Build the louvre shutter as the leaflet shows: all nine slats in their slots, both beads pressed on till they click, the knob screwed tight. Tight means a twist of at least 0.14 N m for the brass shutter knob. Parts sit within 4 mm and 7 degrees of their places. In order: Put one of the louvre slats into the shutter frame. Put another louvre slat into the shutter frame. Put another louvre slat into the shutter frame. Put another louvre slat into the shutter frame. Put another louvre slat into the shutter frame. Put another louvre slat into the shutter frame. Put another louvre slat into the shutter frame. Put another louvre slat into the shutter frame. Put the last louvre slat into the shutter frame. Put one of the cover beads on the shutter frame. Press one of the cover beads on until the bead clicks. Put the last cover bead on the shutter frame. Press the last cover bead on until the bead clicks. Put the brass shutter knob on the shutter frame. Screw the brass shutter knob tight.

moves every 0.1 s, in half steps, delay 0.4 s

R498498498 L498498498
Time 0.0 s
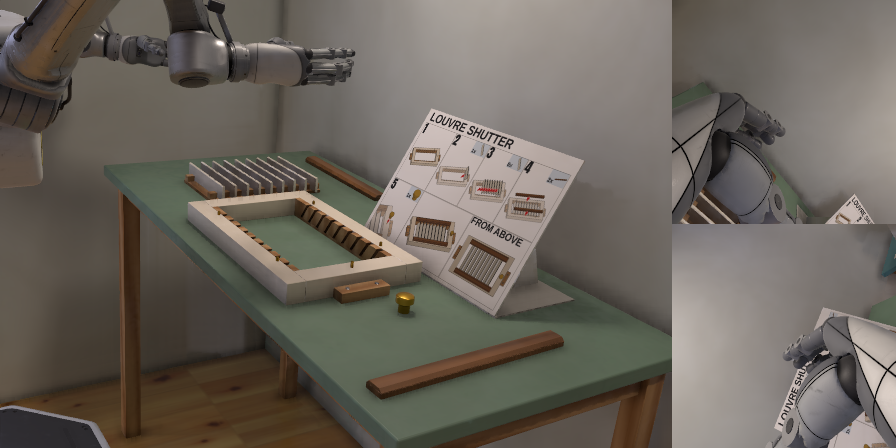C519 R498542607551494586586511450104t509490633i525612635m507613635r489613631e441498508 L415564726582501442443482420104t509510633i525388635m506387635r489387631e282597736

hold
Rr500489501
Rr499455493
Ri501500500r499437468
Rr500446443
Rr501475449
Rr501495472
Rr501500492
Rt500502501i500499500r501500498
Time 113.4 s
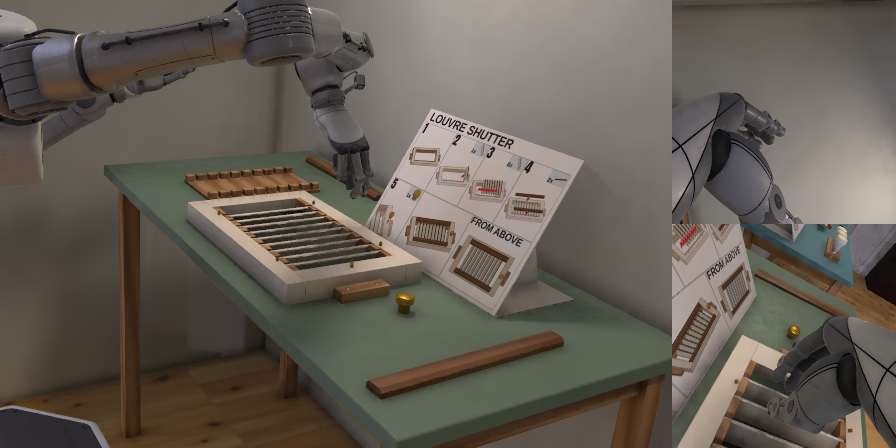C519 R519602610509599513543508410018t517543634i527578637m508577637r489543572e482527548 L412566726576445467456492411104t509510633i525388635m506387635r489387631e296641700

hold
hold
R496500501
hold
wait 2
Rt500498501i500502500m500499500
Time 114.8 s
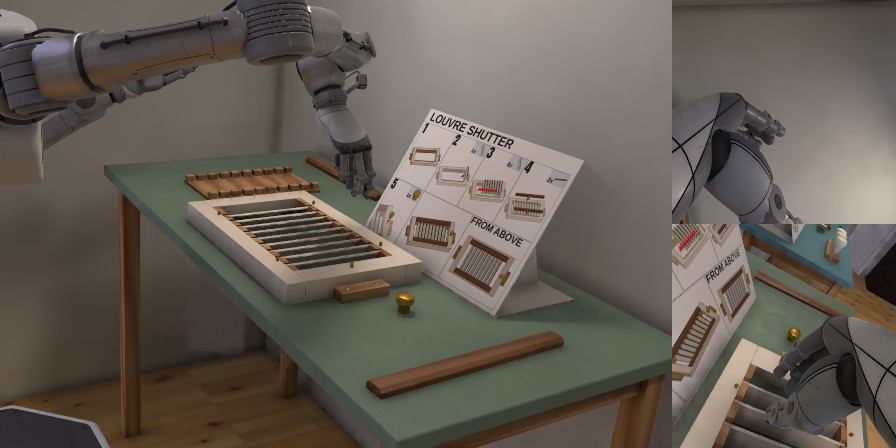C519 R519602610509599513543507410031t515530637i525589638m507566630r489543572e482527547 L412566727576444467456492411104t509510633i525388635m506387635r489387631e295641700

hold
R505500485502500500500t501506501i500497501
R519504461504500501500t501509501i500494501
R532508438507500503500t502512501i500491501
R541510420507498503500t502511500i500490500
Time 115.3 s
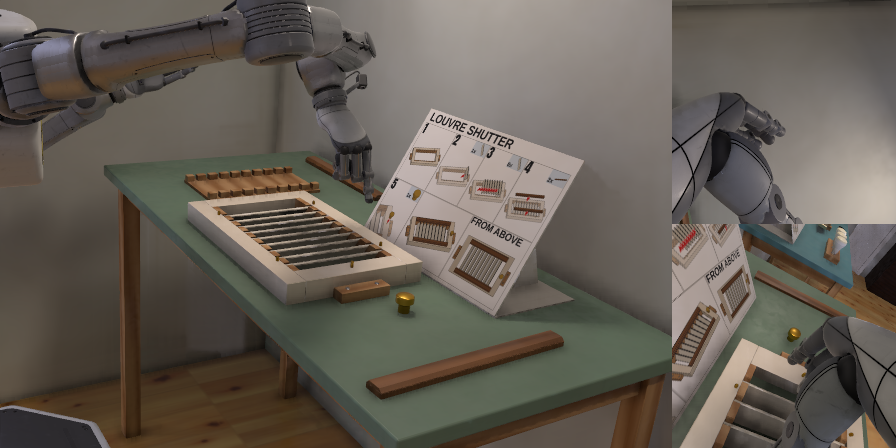C519 R519602610509599513543507410072t509491633i516611635m506547583r489543572e482527547 L412566727576444467456492411104t509510633i525388635m506387635r489387631e295641700

R547510409508498500500t502510498i500491500
R548512404508498498500t502510494i500491496
R548512406508496498500t502510491i500490493
R548512406507496494500t503510490i500491490
R548512406505496493500t501504495i500493493
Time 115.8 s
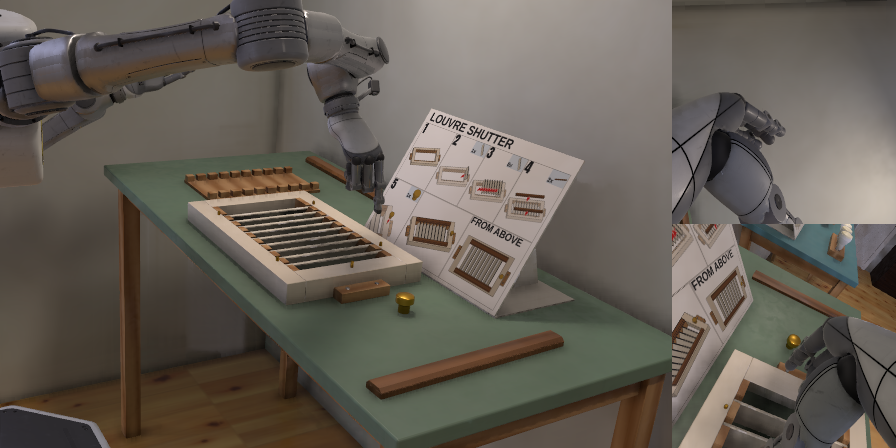C519 R525604599508598516544511411055t511503634i516601636m507547580r489543572e480528536 L412566727576444467455492411104t509510633i525388635m506387635r489387631e295641700

R548512406500496492500t501502497i500496495e476504454
R548512406498494490500t500501499i500497497e478502462
R548512408496496491500i500498498
R546512407494496491500t500500502i500499500
R547512409494496491500t500506501i501492498m500500498r500500498
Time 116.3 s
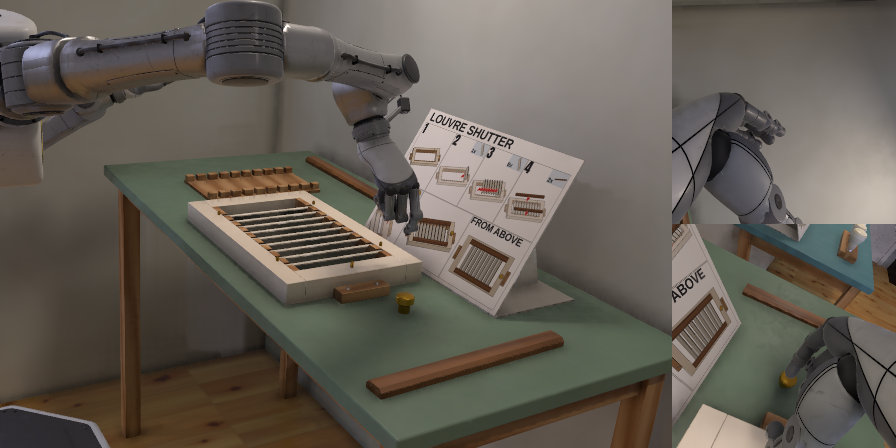C519 R539608574509597523547516413031t514518623i516585626m507547580r489543572e474531517 L412566726576445467455492411104t509510633i525388635m506387635r489387631e295641701

R547512409494496493500t500501499i500499500m500500501r500500499
R548514408494498493500t500504499i500496499m500500499
R547516411493498493500t500498499i500504501m500500501r500500501
R544522415493498493500
R536530427493498493500i500503501
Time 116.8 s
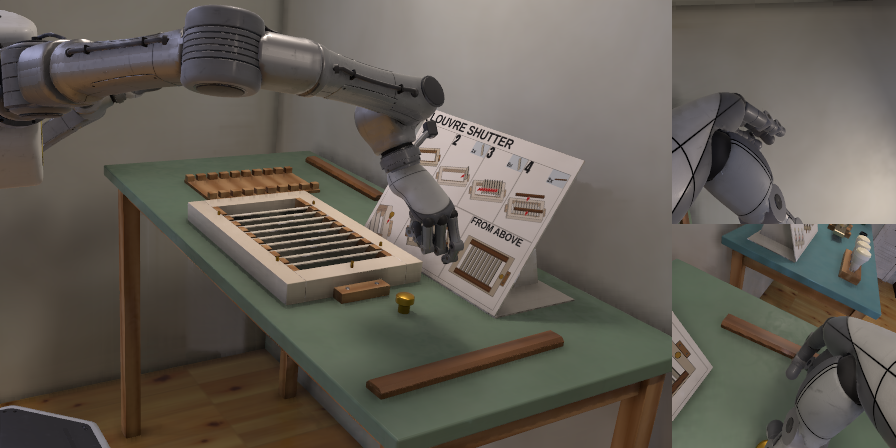C519 R552612550515597520552510415028t514519624i517580623m507547580r489543571e468532508 L412566726576445467455492411104t509510633i525388635m506387635r489387631e296642700

R528538447494498493500
R516532470
hold
R498502500498500498500
hold
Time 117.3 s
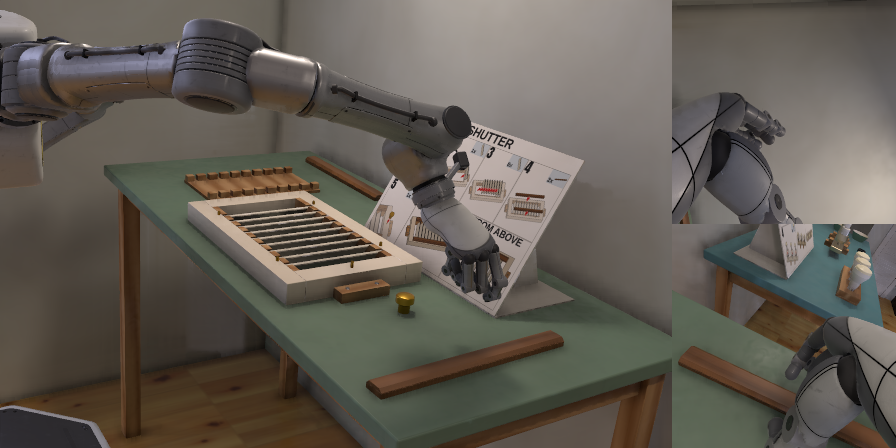C519 R565618527518597515554503416028t515520622i517581624m507547580r489543571e468537505 L412566726576445467456492411104t509510633i525388635m506387635r489387631e296642700

hold
R487526476
R478552453e494510489
R481560457
R487552476
